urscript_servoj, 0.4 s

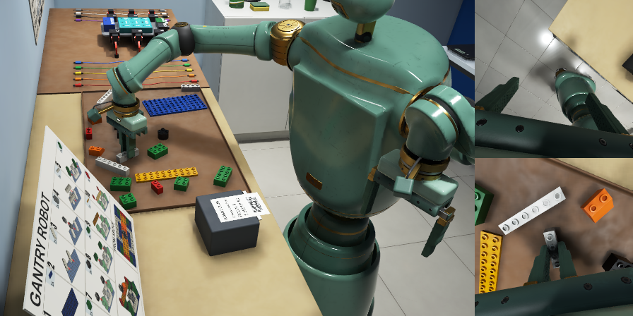R joints 85 57 -79 94 114 -105 57, 533 -337 846, 1 1 -100, 23 -97 -1, 15. L joints 152 79 -114 127 162 -133 103, 360 356 1058, 0 0 -100, 9 -100 0, 110. Torso joints 244. Base. Camera 943 635 1563, -52 -64 -57, -81 58 9
servoj([1.4840, 0.9898, -1.3754, 1.6394, 1.9862, -1.8349, 0.9862]) # right
rq_move(221) # right
servoj([2.6602, 1.3841, -1.9894, 2.2114, 2.8229, -2.3240, 1.7967]) # left
rq_move(0) # left
set_torso([0.244])
set_base([0.000, 0.000, 0.0000])

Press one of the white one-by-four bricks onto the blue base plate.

servoj([1.4699, 1.0488, -1.3605, 1.6895, 1.9933, -1.8356, 0.8980]) # right
rq_move(255) # right
servoj([2.6624, 1.3839, -1.9891, 2.2138, 2.8254, -2.3251, 1.8001]) # left
set_base([0.000, 0.000, 0.0001])
